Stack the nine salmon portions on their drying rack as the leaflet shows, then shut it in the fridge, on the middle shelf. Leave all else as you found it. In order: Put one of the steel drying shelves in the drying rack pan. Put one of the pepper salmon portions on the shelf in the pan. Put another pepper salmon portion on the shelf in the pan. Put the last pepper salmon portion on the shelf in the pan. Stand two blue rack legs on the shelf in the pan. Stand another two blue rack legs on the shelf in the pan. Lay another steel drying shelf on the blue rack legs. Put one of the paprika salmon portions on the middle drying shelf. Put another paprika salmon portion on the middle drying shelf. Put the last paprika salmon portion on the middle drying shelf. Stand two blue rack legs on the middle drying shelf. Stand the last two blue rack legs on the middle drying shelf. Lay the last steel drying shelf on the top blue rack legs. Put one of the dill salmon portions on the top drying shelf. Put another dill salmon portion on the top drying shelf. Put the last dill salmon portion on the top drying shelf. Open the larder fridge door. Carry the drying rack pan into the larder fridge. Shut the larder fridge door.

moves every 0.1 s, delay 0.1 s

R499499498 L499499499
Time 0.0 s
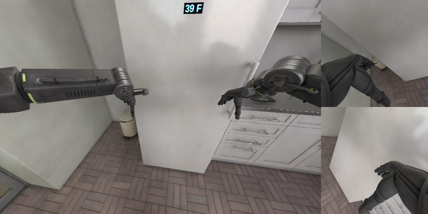C535 R571565339500600500481501598081t513490603i518589604m503590605r489590602l476588586e623536259 L468576355500600500520500402081t513510603i518411604m503410605r489410602l476412586e415523282 E489535

R499498498 L499498499
R499494498e500493501 L499494498e501495501
R500487499e500487501 L499488498e500489501
R500480499e500480501 L499481498e501481501
R499475498e499475500 L499475499e501477501
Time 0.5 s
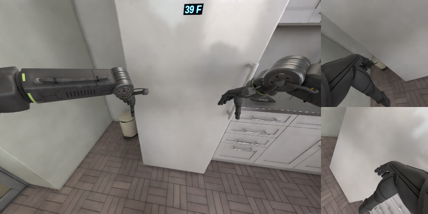C535 R571565339500600499480501598081t513490603i518589604m503590605r489590602l476588586e623536259 L468576355500600500520500402081t513510603i518411604m503410605r489410602l476412586e415523282 E489535

R499470498e499470500 L500469499e501474500
R499468498e498468500 L500467499e501473500
R499470499e499470500 L499470498e501474500
R499472498e499473500 L499473498e501475500
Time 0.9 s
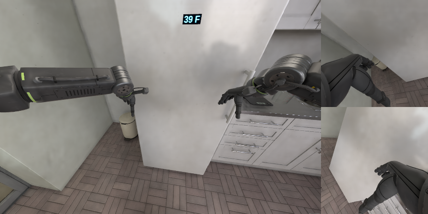C535 R571564339500600499480501598081t513490603i518589604m503590605r489590602l476588586e623535259 L468575355500600500520500402081t513510603i518411604m503410605r489410602l476412586e415522282 E489535

R500475498e500475500 L499475499e500477501
R500474498e500474500 L499475499e500476501
R499474499e500473501 L499474499e500475501
R499473499e499472501 L499473498e501474500
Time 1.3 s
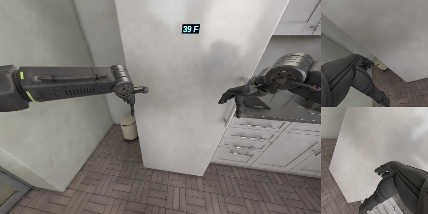C535 R572564339500600499480501598081t513490603i518589604m503590605r489590602l476588586e623535259 L468574355500600500520500402081t513510603i518411604m503410605r489410602l476412586e415522282 E489535

R499474498e499474501 L499474498e501475500
R499476498e500476500 L499476498e501477501
R499475498e500475501 L499476499e500477501
R499474498e500473501 L499474499e500476501
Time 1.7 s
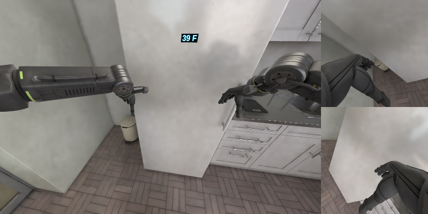C535 R571564339500600499480501598081t513490603i518589604m503590605r489590602l476588586e623535259 L468574355500600500520500402081t513510603i518411604m503410605r489410602l476412586e415522281 E489535

R499472498e499472500 L499473499e501474501
R499473498e499473500 L499473498e501475500
R500475498e500475501 L499476498e501477501
R500475498e500475501 L499475498e500476501
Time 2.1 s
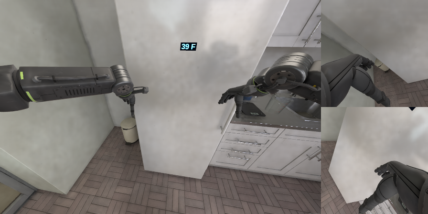C535 R571564339500600499480501598081t513490603i518589604m503590605r489590602l476588586e623535259 L468574355500600500520500402081t513510603i518411604m503410605r489410602l476412586e415522281 E489535

R500475499e500474501 L499476499e500475501
R499478499e500476501 L499478499e501476502
R499484498e501482501 L499484498e501482502
L499491498e500490501
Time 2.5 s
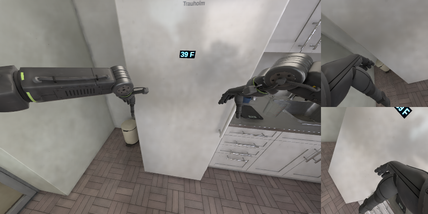C535 R572564339500600499480501598081t513490603i518589604m503590605r489590602l476588586e623536259 L468575355500600500520500402081t513510603i518411604m503410605r489410602l476412586e415522282 E489535

R499496498
hold
hold
hold
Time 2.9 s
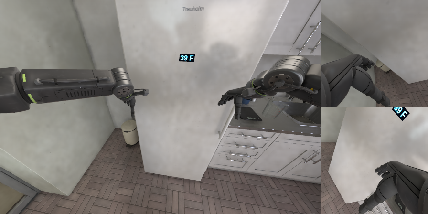C535 R571565339500600499480501598081t513490603i518589604m503590605r489590602l476588586e623536259 L468576355500600500520500402081t513510603i518411604m503410605r489410602l476412586e415523282 E489535

hold
L501500498
L504503497500502499500
L510508495499505498500e499510505
L517514493498509496500e498517508
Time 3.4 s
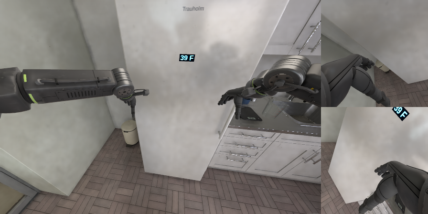C535 R571565339500600499480501598081t513490603i518589604m503590605r489590602l476588586e623536259 L469577355500600500518500402081t513510603i518411604m503410605r489410602l476412586e415523282 E489535

L525520490497512495500e498525511
L531524486496515493500e497533513
L537527482496517491500e496539513
L541527479497519489500e497545513
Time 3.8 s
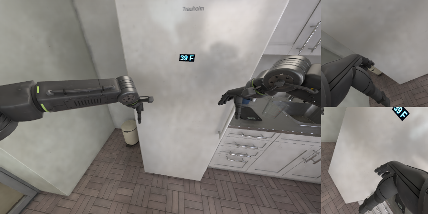C535 R571565339500600499480501598081t513490603i518589604m503590605r489590602l476588586e623536259 L478584351506600495503495400081t513510603i518411604m503410605r489410602l476412586e414531285 E489535

L544526476498520486500e496553511
L545522474499521483500e497560509
Re499498501 L544518472500520481500e496566504
L540513472502519478500e497571499
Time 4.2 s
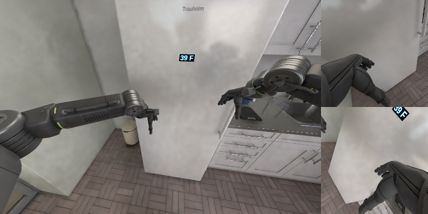C535 R571565339500600499480501598081t513490603i518589604m503590605r489590602l476588586e623536259 L495593343520597489478494403081t513510603i518411604m503410605r489410602l476412586e413548289 E489535

L533508474504517476500e497576492
L524502478506513475500e497579484
L513499483508509474500e499581475
L500497488511504475500e500580466
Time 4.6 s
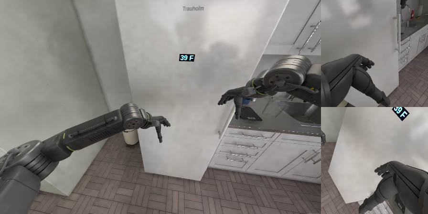C535 R571565339500600499480501598081t513490603i518589604m503590605r489590602l476588586e623536259 L507595335544589488459508409081t513510603i518411604m503410605r489410602l476412586e412573287 E489535

L487499493512499476500e501578457
L472503498513493479500e503574449
L459510501513488483500e505569441
L447519501512484488500e507563434
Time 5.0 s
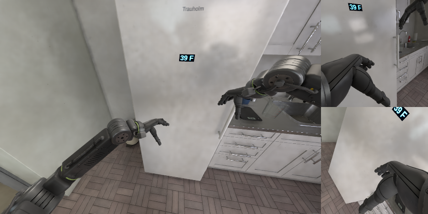C535 R571565339500600499480501598081t513490603i518589604m503590605r489590602l476588586e623536259 L503595334567574501466531411081t513510603i518411604m503410605r489410602l476412586e412600274 E489535

L438529498511481494500e509555428
L431538494509479500500e510546424
L425546488506477505500e511536422
L422551480503477510500e512527421
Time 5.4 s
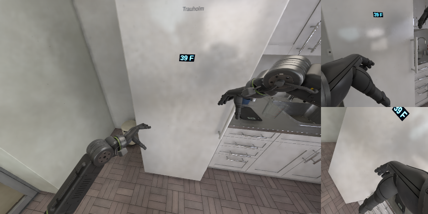C535 R571565339500600499480501598081t513490603i518589604m503590605r489590602l476588586e623536259 L481605334569568525489544411081t513510603i518411604m503410605r489410602l476412586e414620249 E489535

L421553472501477514500e512519422
L422553465499479518500e512511424
L424550459496480520500e511503428
L428545454494483521500e511497433
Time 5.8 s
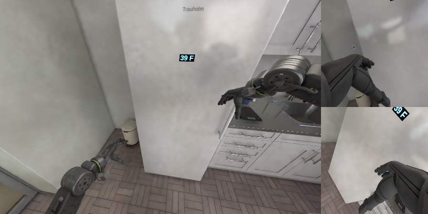C535 R571565339500600499480501598081t513490603i518589604m503590605r489590602l476588586e623536259 L453623326548577542505545411081t513510603i518411604m503410605r489410602l476412586e417628222 E489535

L433539452493485521500e510492439
L440533452493488521500e509489446
L447527454492490520500e507487453
L455521457492492519500e506487460
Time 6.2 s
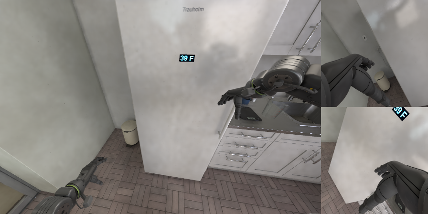C535 R571565339500600499480501598081t513490603i518589604m503590605r489590602l476588586e623536260 L430637310520589542511541409081t513510603i518411604m503410605r489410602l476412586e420626200 E489535

L463515462493493516500e505487467
L471511469494495513500e505489474
L479507477496497509500e504492482
L487504486497498506500e502495490
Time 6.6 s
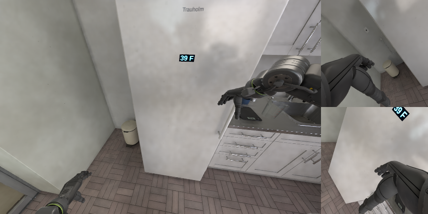C535 R571565339500600499480501598081t513490603i518589604m503590605r489590602l476588586e623536260 L416643297500593536511535407081t513510603i518411604m503410605r489410602l476412586e422621187 E489535

Le501498496
hold
hold
hold
R498500499500500501500
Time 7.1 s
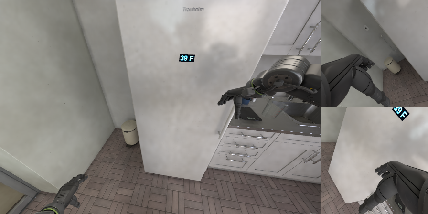C535 R571565339500600499480501598081t513490603i518589604m503590605r489590602l476588586e623536260 L414643295496594534510534407081t513510603i518411604m503410605r489410602l476412586e423619184 E489535

R490504498498501507500
R475510496495503519500
R457515494490505535500
R441515491484509551500 L500500499
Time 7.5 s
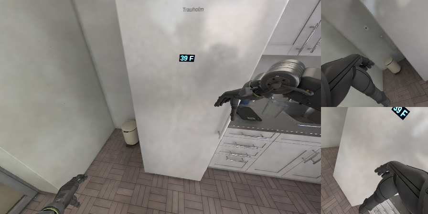C535 R566568339487599496482502598081t513490603i518589604m503590605r489590602l476588586e624538261 L414643295496594534510534407081t513510603i518411604m503410605r489410602l476412586e423619185 E489535

R431508488474514566500
R428496488462520579500
R437480492449525590500e499570504
R459469502435529598500e494580498
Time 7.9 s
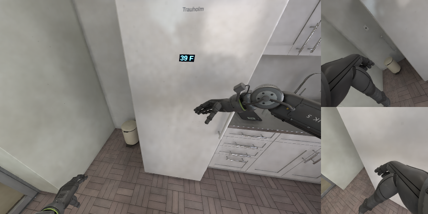C535 R540569334418554478491525596081t513490603i518589604m503590605r489590602l476588586e625552264 L414643295496594534510534406081t513510603i518411604m503410605r489410602l476412586e423619184 E489535

R489469517421530604500e489588488
R523485532410528608500
R551516541403526611500
R567556540401523613500
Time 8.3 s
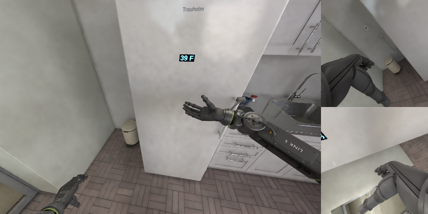C535 R537556343429433524451570551081t513490603i518589604m503590605r489590602l476588586e622580261 L414643295496594534510534406081t513510603i518411604m503410605r489410602l476412586e423619184 E489535

R569595527403522613500
R557624504408522611500e459562442
R536637479415524605500e457550440
R514634457423525596500e457538442
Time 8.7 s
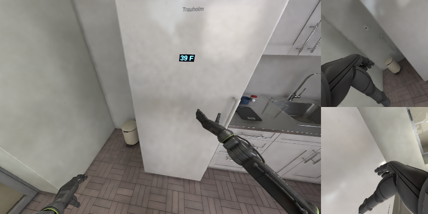C535 R563590354526487596403495525081t513490603i518589604m503590605r489590602l476588586e611606244 L414643295496594534510534406081t513510603i518411604m503410605r489410602l476412586e423619184 E489535

R495618443432526585500e459528447
R483595438442524571500
R478570442452521556500
R479548453463516541500
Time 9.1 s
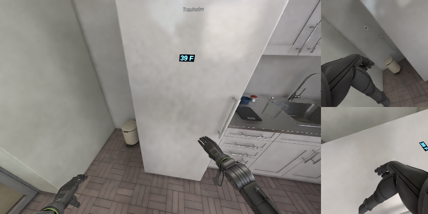C535 R562632334513580558450454574081t513490603i518589604m503590605r489590602l476588586e597617225 L414643295496594534510534407081t513510603i518411604m503410605r489410602l476412586e423619185 E489535

R484528467475511527500
R491514482487506514500
hold
hold
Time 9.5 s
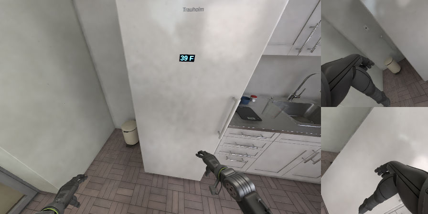C535 R556643323491594534473465590081t513490603i518589604m503590605r489590602l476588586e590619217 L414643295496594534510534407081t513510603i518411604m503410605r489410602l476412586e423619185 E489535

hold
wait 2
Lr500504501
Li501500500m501500500r500524499l501513505
Li502500500r501550481l504539502
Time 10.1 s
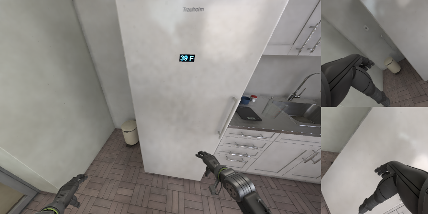C535 R556643322491594533474466590081t513490603i518589604m503590605r489590602l476588586e589619217 L414643295496594534510534407081t513510603i518411604m503410605r490413603l476413586e423619185 E489535

Lm502500500r502549459l506553481
Lr502528457l504538461
hold
Ll500500482
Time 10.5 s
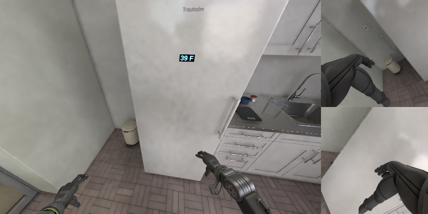C535 R556643323491594533474466590081t513490603i518589604m503590605r489590602l476588586e589619217 L414643295496594534510534407081t513510603i520411604m505410605r491467561l482468561e423619185 E489535

Lr500499497
Lr500500499
Rr500496501 Lr500500499l501500499
Ri501500500m501500500r500476499l501487505
Ri502500500r501450481l504461502
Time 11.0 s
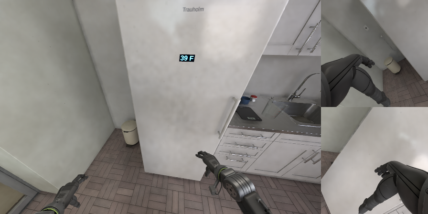C535 R556643323491594533474466590081t513490603i518589604m503590605r490589602l476588586e589619217 L414643295496594534510534407081t513511603i520411604m505410605r491467556l482467551e423619185 E489535

Rm502500500r502451459l506447481
Rr502472460l504461461
Rr501493476l502485466
Rl500500483
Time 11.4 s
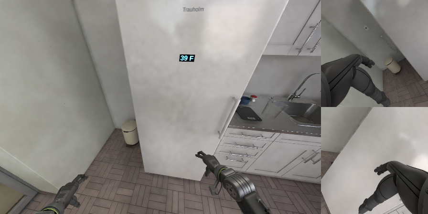C535 R556643323491594533474466590081t513490603i520589604m505590605r491534566l482533569e589619217 L414643295496594534510534407081t513511603i520411604m505410605r491467555l482467551e423619185 E489535

Rl500502495
Rr500501496l500500497 E496499
E479497
Rr500500498 E451494
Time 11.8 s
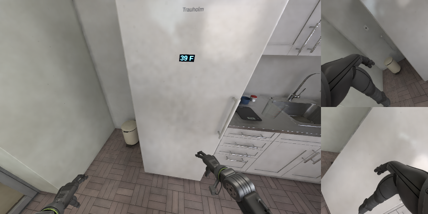C535 R556643323491594533473466590081t513489603i520589604m505590605r491533558l482533551e589619217 L414643294496594534511534407081t513511603i520411604m505410605r491467555l482467551e423619184 E488535

Rr500500499 E418491
E388487
E365484
E352483
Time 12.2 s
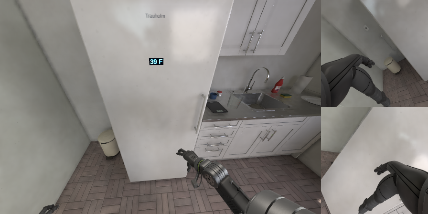C533 R526644334481594529448466578081t513489603i520589604m505590605r491534556l482532550e588620243 L398644266487594531537534414081t513511603i520411604m505410605r491467555l482467551e439620163 E472533

R500500500499500500500 E349482
E357483
E375485
E402489
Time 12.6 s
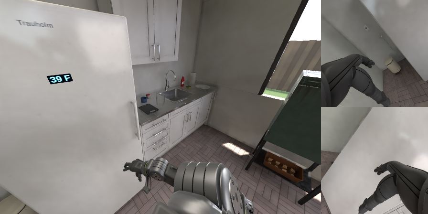C528 R457645327468594512412466532081t513489603i520589604m505590605r491534555l482532550e561622292 L395646196471594517582534453081t513511603i520411604m505410605r491467555l482467551e489622138 E435528

E436493
hold
hold
hold
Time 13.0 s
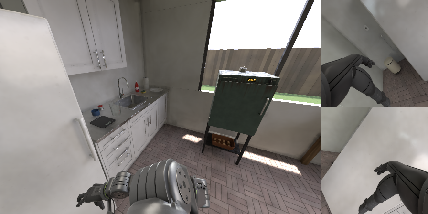C526 R425646306466594500406466500081t513489603i520589604m505590605r491534555l482532550e535623309 L412647162467594506593534484081t513511603i520411604m505410605r491467555l482467551e520623139 E415526

hold
hold
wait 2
E507502
E527507
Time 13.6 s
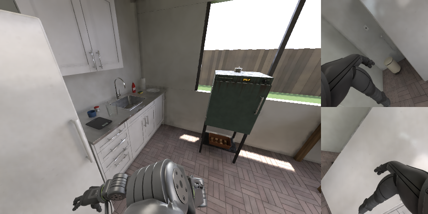C526 R424646305466594499406466499081t513489603i520589604m505590605r491534555l482532550e534623309 L413647161466594506593534485081t513511603i520411604m505410605r491467555l482467551e521623140 E414526

E556514
E587523
E616531
E638537
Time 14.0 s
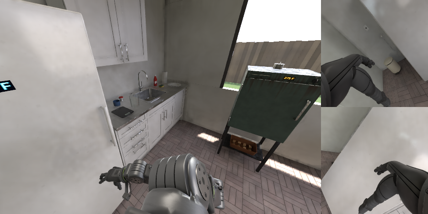C530 R446645322467594508409466523081t513489603i520589604m505590605r491534555l482532550e554621298 L399645186469594514586534462081t513511603i520411604m505410605r491467555l482467551e499621138 E429530

E653541
E658542
E655541
E643538
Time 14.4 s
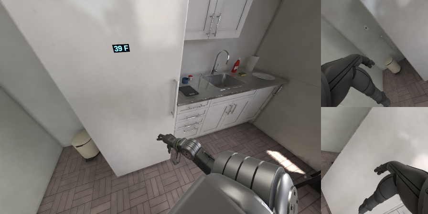C540 R516641337479594526441466574081t513489603i520589604m505590605r491534555l482532550e587617253 L395641258484594530545534417081t513511603i520411604m505410605r491467555l482467551e445617159 E466540

E622533
E594525
E561516
hold
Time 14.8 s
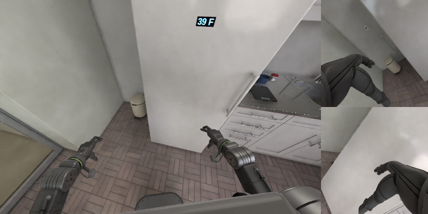C548 R568638317495594533485466593081t513489603i520589604m505590605r491534555l482532550e588614209 L423638308501594534499534406081t513511603i520411604m505410605r491467555l482467551e418615197 E496548

hold
hold
hold
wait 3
B500500501
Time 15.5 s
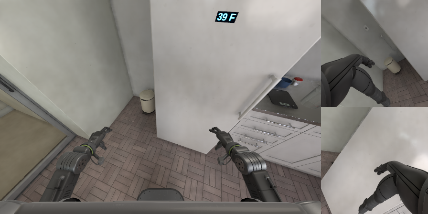C549 R574638312497594534492466594081t513489603i520589604m505590605r491534555l482532550e586614203 L429638313503594534492534406081t513511603i520411604m505410605r491467555l482467551e416614204 E500549

B500500504
B500500509
B500500514
B500500518
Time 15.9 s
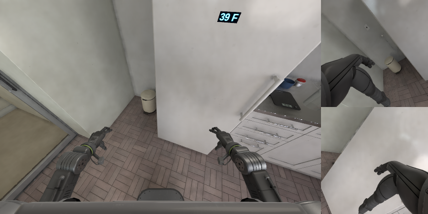C549 R574638312497594534492466594081t513489603i520589604m505590605r491534555l482532550e586614202 L429638313503594534492534406081t513511603i520411604m505410605r491467555l482467551e416614204 E500549

B500500522
B500500527
B500500531
B500500535
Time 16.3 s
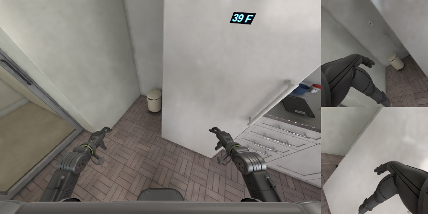C549 R574638312497594534492466594081t513489603i520589604m505590605r491534555l482532550e586614202 L429638313503594534492534406081t513511603i520411604m505410605r491467555l482467551e416614205 E500549

B500500539
B500500543
B500500547
B500500551
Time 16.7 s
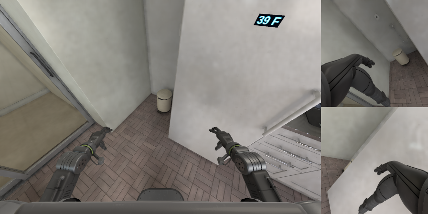C549 R574638312497594534492466594081t513489603i520589604m505590605r491534555l482532550e585614201 L429638313503594534492534406081t513511603i520411604m505410605r491467555l482467551e416614205 E500549

B500500555
B500500558
B500500561
B500500564
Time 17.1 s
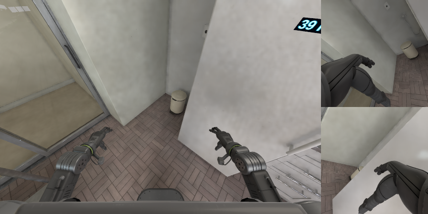C549 R574638312497594534492466594081t513489603i520589604m505590605r491534555l482532550e585614201 L429638313503594534492534406081t513511603i520411604m505410605r491467555l482467551e415614206 E500549

B500500567
B500500570
B500500573
B500500575
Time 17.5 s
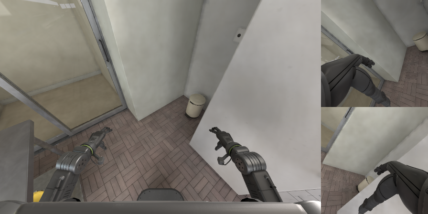C549 R574638312497594534492466594081t513489603i520589604m505590605r491534555l482532550e585614200 L429638313503594534492534406081t513511603i520411604m505410605r491467555l482467551e415614206 E500549

B500500577
B500500579
B500500581
B500500583
